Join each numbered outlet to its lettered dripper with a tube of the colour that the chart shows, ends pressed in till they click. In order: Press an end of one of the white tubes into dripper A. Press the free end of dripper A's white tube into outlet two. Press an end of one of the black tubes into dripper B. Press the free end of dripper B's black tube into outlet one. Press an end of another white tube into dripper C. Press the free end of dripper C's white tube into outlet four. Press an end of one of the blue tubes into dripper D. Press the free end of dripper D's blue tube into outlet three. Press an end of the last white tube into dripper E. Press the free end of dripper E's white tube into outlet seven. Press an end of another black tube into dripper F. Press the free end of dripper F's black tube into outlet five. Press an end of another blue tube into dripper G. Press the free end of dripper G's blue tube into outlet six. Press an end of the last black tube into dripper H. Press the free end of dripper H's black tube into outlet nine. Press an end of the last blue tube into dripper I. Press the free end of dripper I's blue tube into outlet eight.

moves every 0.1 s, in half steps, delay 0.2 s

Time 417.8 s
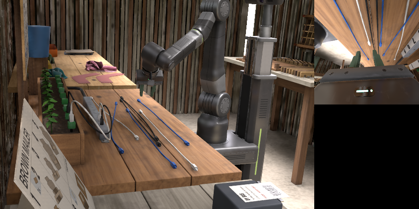C515 R491605655484577561403500475037e560504663

R488540521515488505500
R495526513
R499512506
R500504502
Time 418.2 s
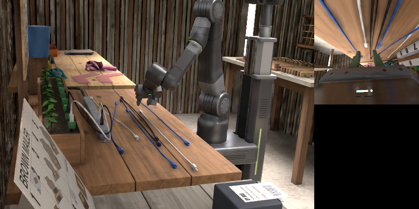C515 R489612659477571567405500468037e554506656

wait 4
R500500500
hold
hold
R500500500
hold
R499500502500500500486
R498502511
R496506519
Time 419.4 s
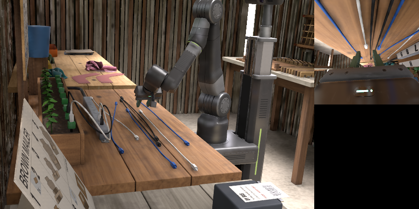C515 R488613659477571567405500468037e553506656

R493512524
R492518527498500500500
R494522526
R495524522
